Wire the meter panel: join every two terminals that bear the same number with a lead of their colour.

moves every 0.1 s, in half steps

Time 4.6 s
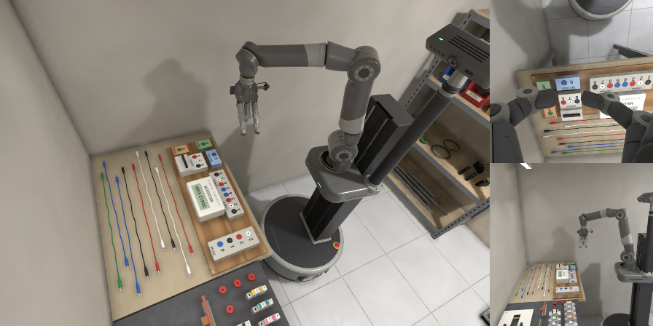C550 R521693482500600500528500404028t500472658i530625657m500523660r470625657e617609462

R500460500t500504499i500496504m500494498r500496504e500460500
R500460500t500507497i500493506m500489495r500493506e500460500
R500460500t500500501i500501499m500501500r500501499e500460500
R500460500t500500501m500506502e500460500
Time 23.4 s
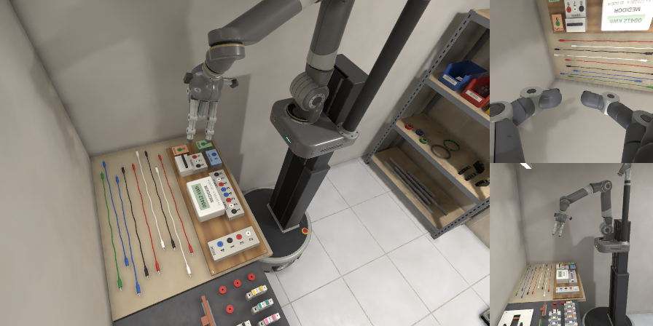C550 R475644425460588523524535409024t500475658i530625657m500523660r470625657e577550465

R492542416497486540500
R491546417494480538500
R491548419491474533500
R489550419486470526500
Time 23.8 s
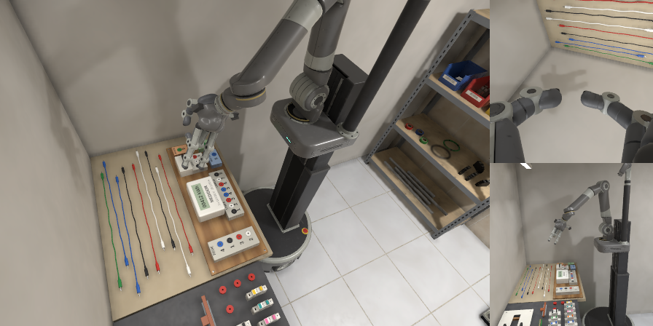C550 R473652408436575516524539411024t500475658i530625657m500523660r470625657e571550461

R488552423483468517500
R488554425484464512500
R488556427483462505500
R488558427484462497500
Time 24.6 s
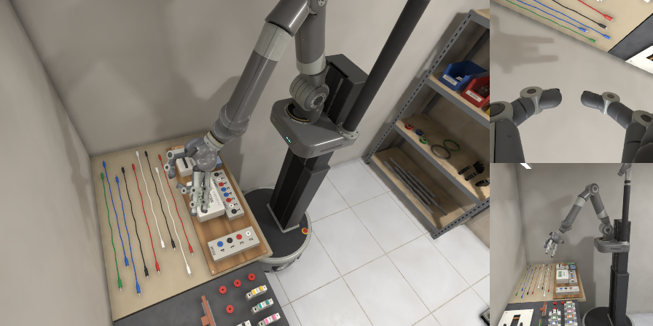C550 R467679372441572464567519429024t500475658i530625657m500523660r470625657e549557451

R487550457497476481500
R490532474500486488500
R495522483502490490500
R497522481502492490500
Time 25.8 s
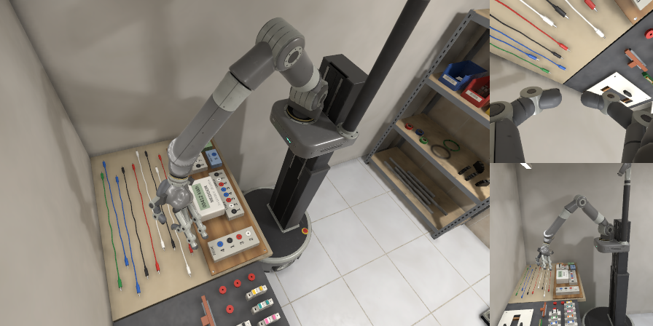C550 R463711353483590460588496452024t500475658i530625657m500523660r470625657e534581416

R499568492
R501550496
R500530498
R500512500
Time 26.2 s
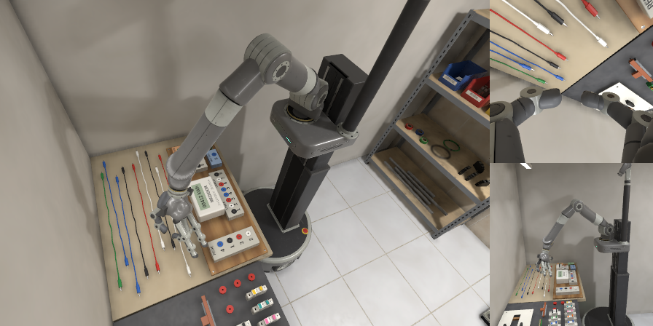C550 R462725351484591461588495453024t500475658i530625657m500523660r470625657e528588414

hold
hold
hold
hold
R498500502
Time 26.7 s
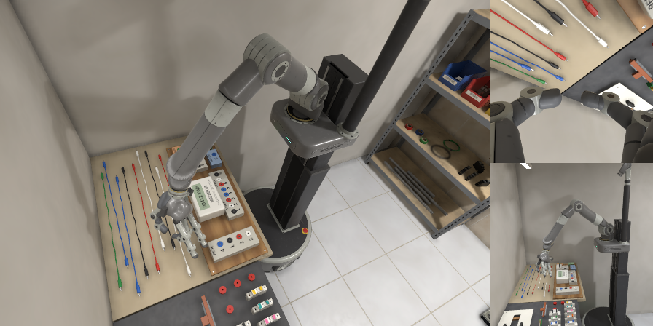C550 R462726351484590460588495453024t500475658i530625657m500523660r470625657e528588414

hold
hold
hold
B504500500
B515500500
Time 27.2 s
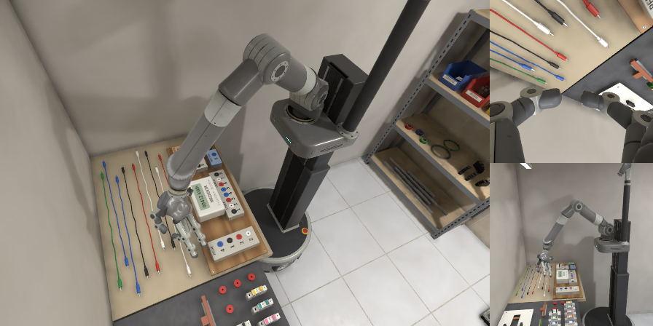C550 R462725351484590460588495453024t500475658i530625657m500523660r470625657e527588414

B527500500
B533500499
B527500499
B513500499
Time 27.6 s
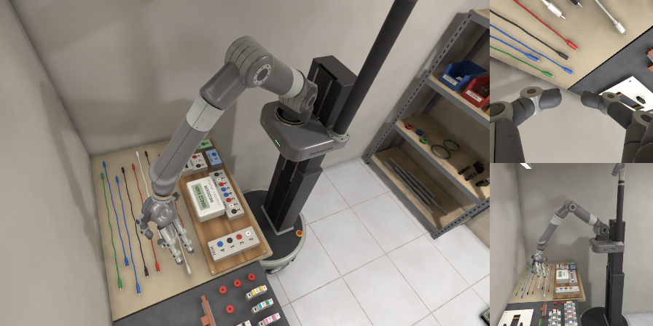C550 R451726346484591461588495453024t500475658i530625657m500523660r470625657e516588408

hold
hold
hold
hold
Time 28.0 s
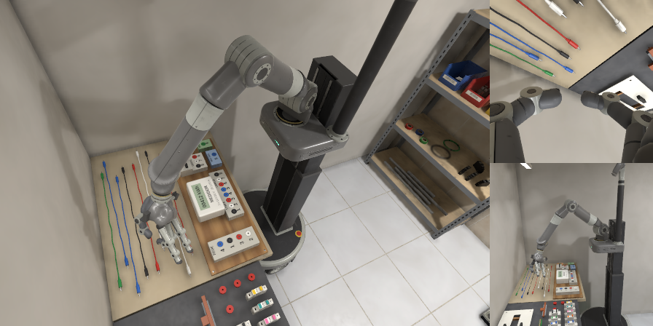C550 R450725346484590460588495453024t500475658i530625657m500523660r470625657e515588408

hold
hold
hold
hold
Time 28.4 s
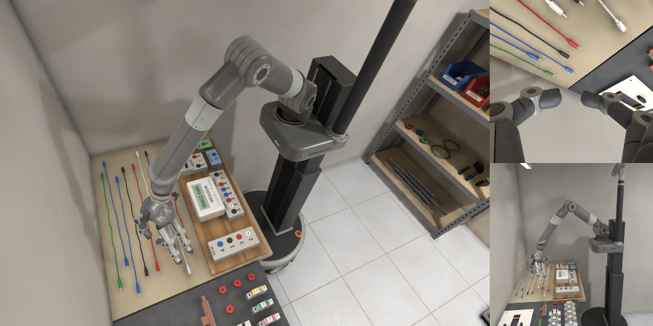C550 R450725345484590460588495453024t500475658i530625657m500523660r470625657e515588408

R483500491
R466500484
R449506475
R436512469
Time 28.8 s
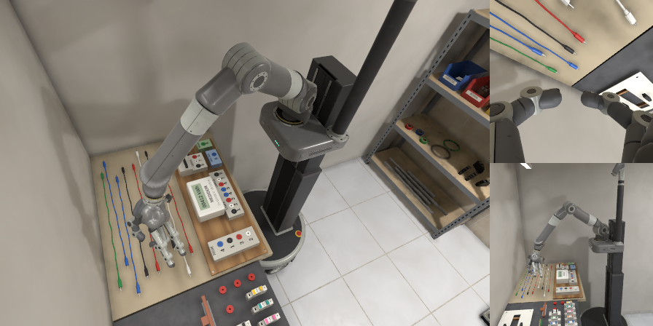C550 R443726342484591461588495453024t500475658i530625657m500523660r470625657e514593405

R427520464
R423528463
R427544466
R434558469
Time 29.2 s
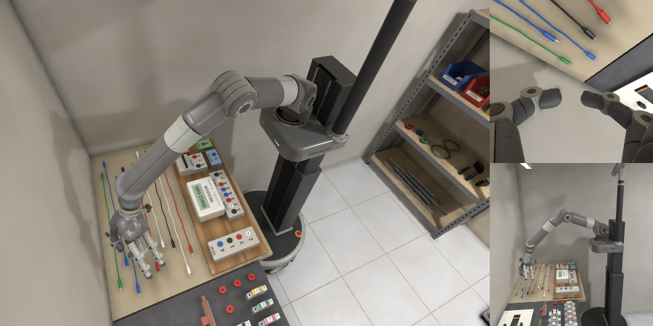C550 R427733334485591461588495453024t500475658i530625657m500523660r470625657e507611399

R445572475
R459578481
R476576488
R487566494
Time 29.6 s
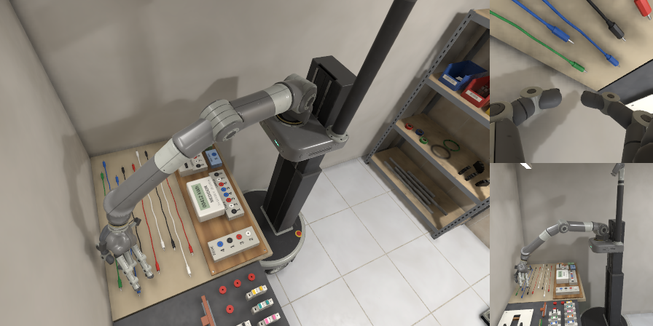C550 R418747330485591461588495454024t500475658i530625657m500523660r470625657e500632398

R494552497
R496536499
R498518502
hold
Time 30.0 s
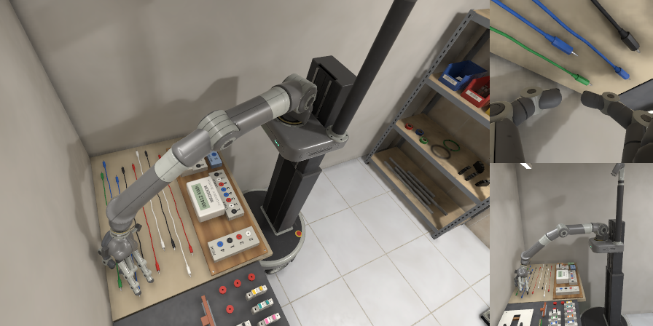C550 R417758329484591461588495453024t500475658i530625657m500523660r470625657e499640398

hold
hold
R499520496t500497499m500503500
R495540491
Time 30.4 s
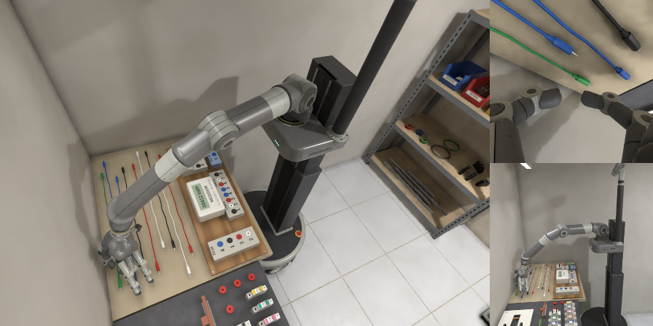C550 R416759329484590460588495453025t500475658i530625657m500523660r470625657e499642398

R495548493t500498500
R494542497
R498534500
R500526500498500500500
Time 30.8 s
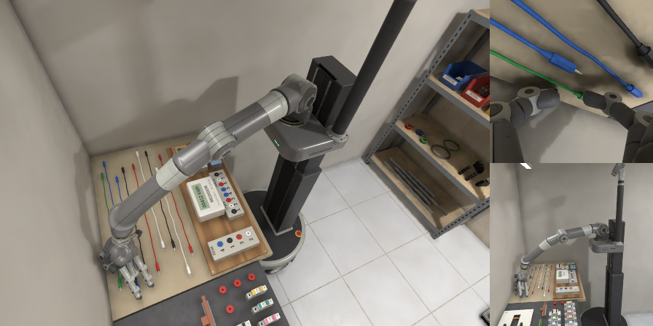C550 R416768328484591461588495453029t500473658i530625657m500525660r470625657e498653399

R500514500
hold
Rt500499501i500499501
hold
